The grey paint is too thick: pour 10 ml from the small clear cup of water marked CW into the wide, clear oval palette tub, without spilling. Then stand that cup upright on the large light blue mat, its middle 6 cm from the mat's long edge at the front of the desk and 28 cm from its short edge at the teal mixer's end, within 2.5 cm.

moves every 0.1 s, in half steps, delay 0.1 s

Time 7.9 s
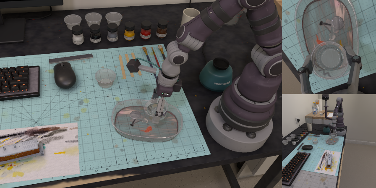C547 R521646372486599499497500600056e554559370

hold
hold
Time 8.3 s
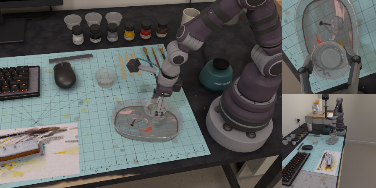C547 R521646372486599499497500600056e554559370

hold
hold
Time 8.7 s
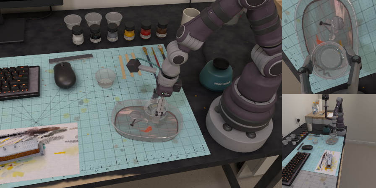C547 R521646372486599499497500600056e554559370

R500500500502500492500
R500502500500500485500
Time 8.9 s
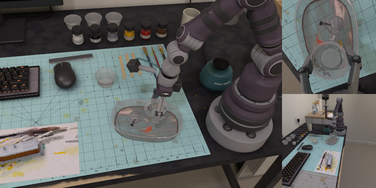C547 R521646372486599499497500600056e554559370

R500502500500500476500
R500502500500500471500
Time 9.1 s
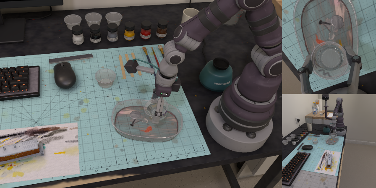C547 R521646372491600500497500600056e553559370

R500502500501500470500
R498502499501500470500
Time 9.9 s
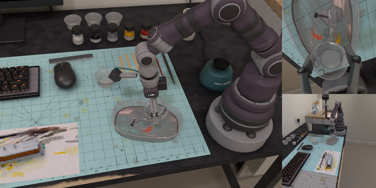C547 R520647372521598500497500600056e545567370

hold
R500500500
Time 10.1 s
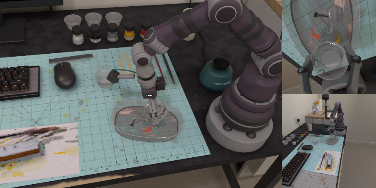C547 R520647372525597501497500600056e543568370

hold
hold
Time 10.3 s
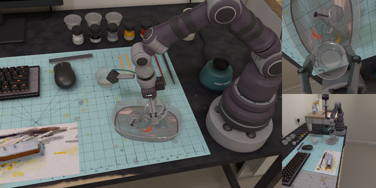C547 R520647372525597501497500600056e543568370

hold
hold
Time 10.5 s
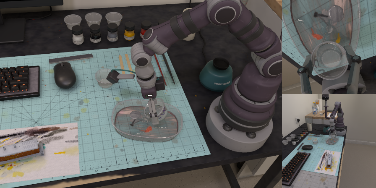C547 R520647372525597501497500600056e543568370

hold
hold
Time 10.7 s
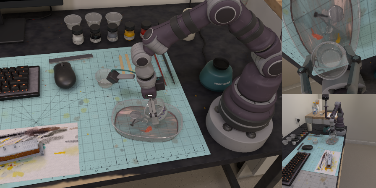C547 R520647372525597501497500600056e543568370

hold
hold
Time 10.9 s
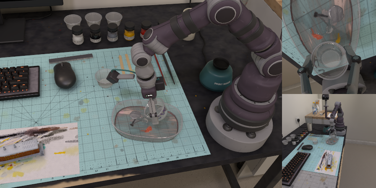C547 R520647372525597501497500600056e543568370

hold
hold
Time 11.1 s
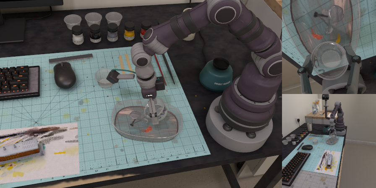C547 R520647372525597501497500600056e543568370

hold
R500500500498500508500
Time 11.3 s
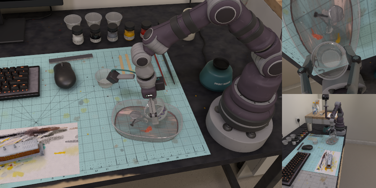C547 R520647372525597501497500600056e543568370

R500498500499500517500
R502496501498500528500
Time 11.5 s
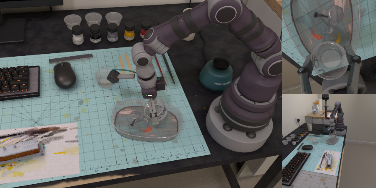C547 R520647372523597500497500600056e543568370

R501494498499500535500e536468490
R497494496499500539500
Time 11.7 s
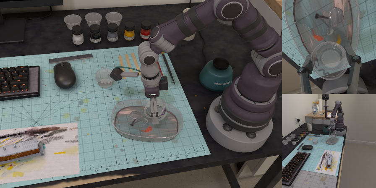C547 R520646372515599500497500600056e545566370

R491494491498500541500
R472494480498500541500
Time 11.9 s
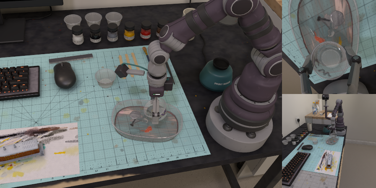C547 R520646372503600500497500600056e549563369

R451494468498500541500
R430494456499500539500
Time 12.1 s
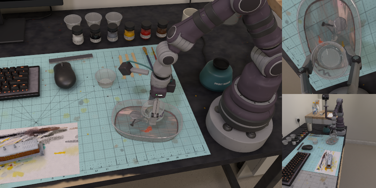C547 R518646370491600499497501600056e551561369

R416494448500500538500
R410494443499500535500
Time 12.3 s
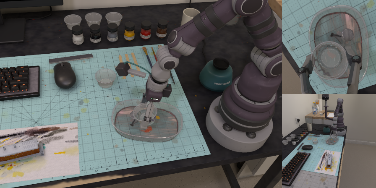C547 R512645366479598499497500600056e551561367

R409494440498500532500
R411496441498500528500
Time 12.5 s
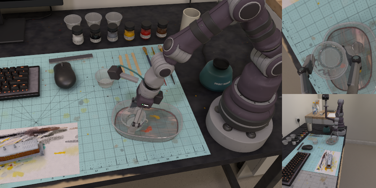C547 R504645361469595499497500600056e550563365

R413500444499500522500
R422510450
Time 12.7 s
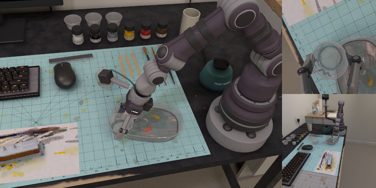C547 R496644356462593499497500600056e548565363

R434520458
R454534470
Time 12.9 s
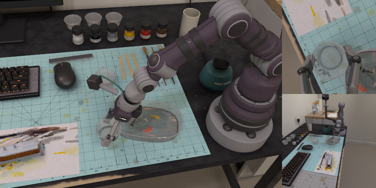C547 R490645352459591499497500600056e545569361

R474546481
R488548492
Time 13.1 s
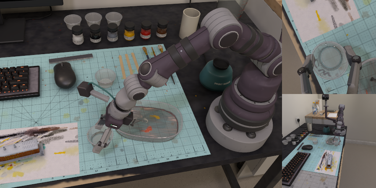C547 R486648350459591499497500600056e542573359

R496542498
R500532500
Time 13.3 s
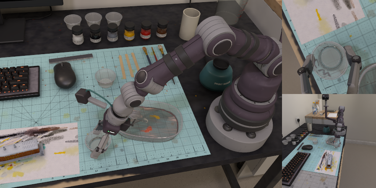C547 R485652349459591499497500600056e540577358

R500522500
R500512500
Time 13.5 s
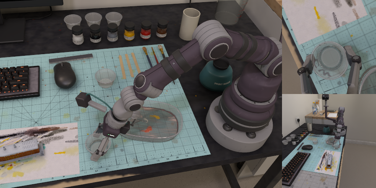C547 R485655349459591499497500600056e539579358

hold
hold
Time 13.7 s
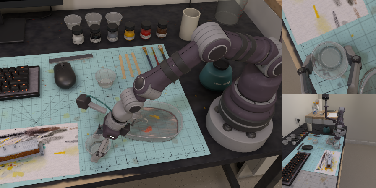C547 R485656349459591499497500600056e538580358

hold
hold
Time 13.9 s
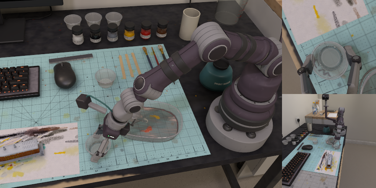C547 R485656349458591499497500600056e538580358

hold
hold
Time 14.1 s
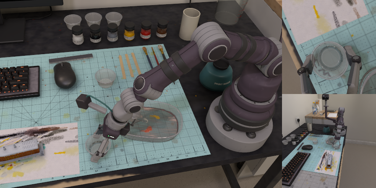C547 R485656349458591499497500600056e538580358

hold
R500502500500500500517
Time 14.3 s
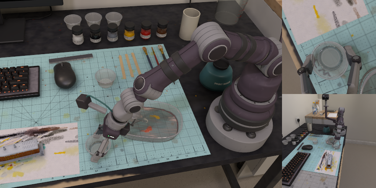C547 R485656349459591499497500600056e538580358

hold
hold
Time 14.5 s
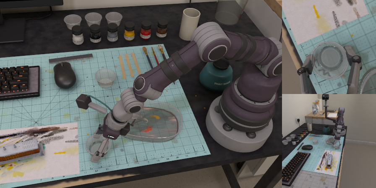C547 R485656349459591499497500600058e538580358

hold
hold
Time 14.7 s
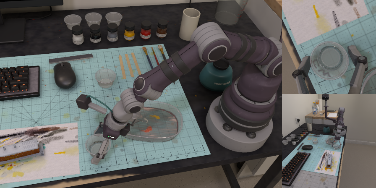C547 R485656349459591499497500600072e538580358

hold
R504492500500500500519
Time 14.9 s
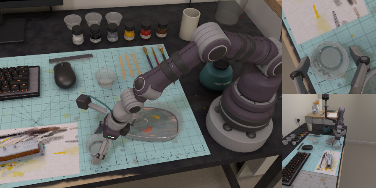C547 R485656349459591499497500600073e538580358

R509478500
R516456499501500498500
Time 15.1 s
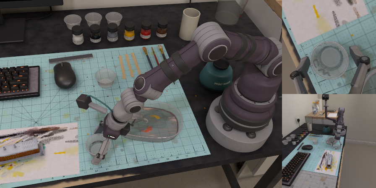C547 R485656349459591499497500600075e538580358

R522434501501500494500
R524418500501500489500
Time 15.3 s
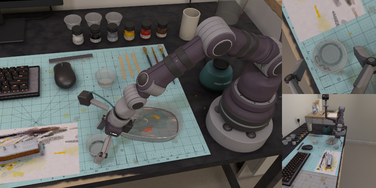C547 R487652349459591499497500600089e540577358

R522408501500500485500
R517414501500500485500
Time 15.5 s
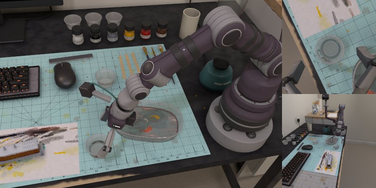C547 R489644349462592499497500600092e543572359

R511428501501500487500
R506452501501500489500
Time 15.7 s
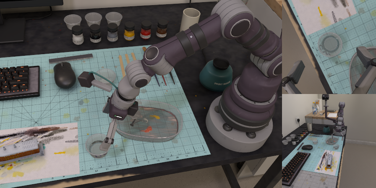C547 R490637349466594499497500600092e545568360

hold
R502492501
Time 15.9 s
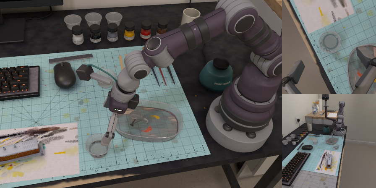C547 R491633349469595499497500600092e547567361

hold
hold
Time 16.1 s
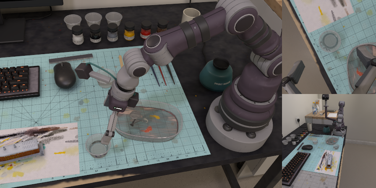C547 R491632349470595499497500600092e547567361

hold
hold
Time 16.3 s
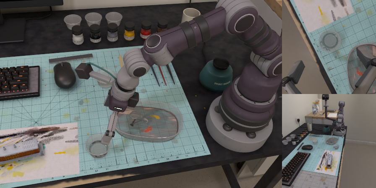C547 R491632349470595499497500600092e547566361

hold
hold
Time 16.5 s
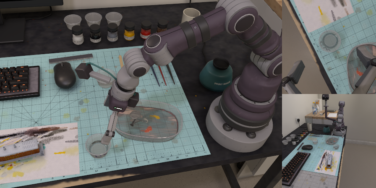C547 R491632349470595499497500600092e547566361

hold
hold
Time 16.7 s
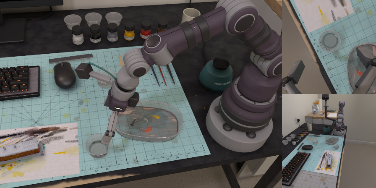C547 R491632349470595499497500600092e547566361

hold
hold
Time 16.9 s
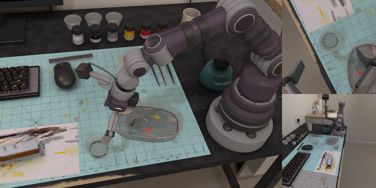C547 R491632349470595499497500600092e547566361

hold
hold
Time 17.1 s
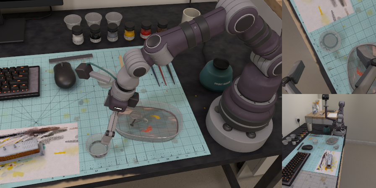C547 R491632349470595499497500600092e547566361

hold
hold
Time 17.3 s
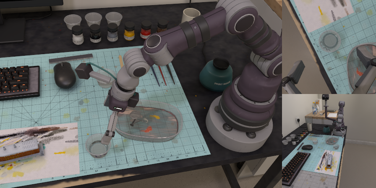C547 R491632349470595499497500600092e547566361

hold
hold
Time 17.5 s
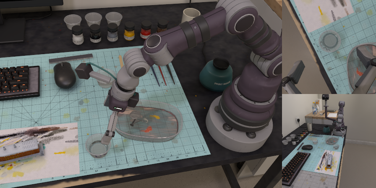C547 R491632349470595499497500600092e547566361

done
